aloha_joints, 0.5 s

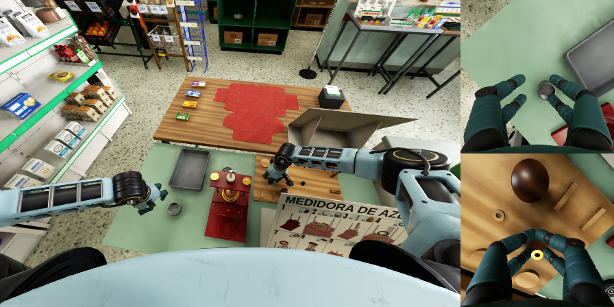R joints 63 43 -106 87 -111 56 119, 431 -219 26, 0 0 -100, -42 91 0, 0, tips 19 -8 128, 19 4 127, -19 15 131, -19 -15 131. L joints 69 77 -112 135 -138 70 26, 308 293 130, 15 15 -98, 71 -71 0, 36, tips 19 26 131, 19 -26 131, -19 -26 131, -19 26 131. Torso joints 802. Base. Camera 124 -1 730, 55 -1 -84, -2 -100 0
[1.208, 1.350, -1.962, 2.354, -2.408, 1.219, 0.459, 0.32, 0.019, 0.026, 0.131, 0.019, -0.026, 0.131, -0.019, -0.026, 0.131, -0.019, 0.026, 0.131, 1.098, 0.750, -1.842, 1.522, -1.945, 0.985, 2.069, 0.00, 0.019, -0.008, 0.128, 0.019, 0.004, 0.127, -0.019, 0.015, 0.131, -0.019, -0.015, 0.131, 0.802, 0.000, 0.000, 0.000]

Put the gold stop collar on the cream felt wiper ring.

[1.208, 1.351, -1.962, 2.354, -2.408, 1.219, 0.459, 0.32, 0.019, 0.026, 0.131, 0.019, -0.025, 0.131, -0.019, -0.026, 0.131, -0.019, 0.026, 0.131, 1.223, 0.852, -1.786, 1.762, -1.909, 1.160, 2.141, 0.00, 0.019, -0.004, 0.126, 0.019, -0.003, 0.123, -0.019, -0.004, 0.122, -0.019, 0.004, 0.123, 0.802, 0.000, 0.000, 0.000]
